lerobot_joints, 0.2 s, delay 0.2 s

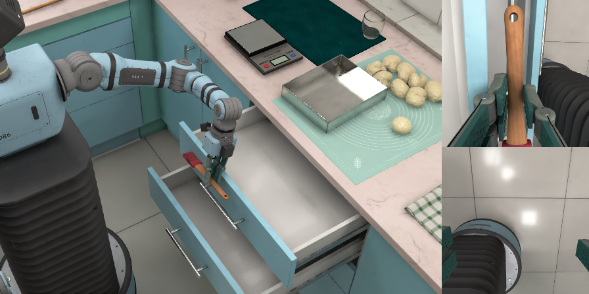R joints 34 0 81 0 -115 0, 454 -213 140, 0 0 -100, 0 -100 0, 120. L joints 13 68 93 85 -99 9, 341 434 249, 7 -28 -96, 4 -96 28, 16. Torso joints 271. Camera 1342 -170 1614, -58 37 -73, 53 85 1
{"right_j1.pos": 33.8, "right_j2.pos": 0.0, "right_j3.pos": 81.4, "right_j4.pos": 0.1, "right_j5.pos": -115.2, "right_j6.pos": 0.0, "right_grip.pos": 100, "left_j1.pos": 12.6, "left_j2.pos": 68.2, "left_j3.pos": 92.8, "left_j4.pos": 85.0, "left_j5.pos": -98.6, "left_j6.pos": 8.8, "left_grip.pos": 14, "t1.pos": 270.8}

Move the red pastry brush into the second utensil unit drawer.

{"right_j1.pos": 33.8, "right_j2.pos": 0.0, "right_j3.pos": 81.4, "right_j4.pos": 0.0, "right_j5.pos": -115.2, "right_j6.pos": 0.0, "right_grip.pos": 100, "left_j1.pos": 17.7, "left_j2.pos": 69.2, "left_j3.pos": 75.7, "left_j4.pos": 78.0, "left_j5.pos": -99.6, "left_j6.pos": -7.6, "left_grip.pos": 0, "t1.pos": 270.7}
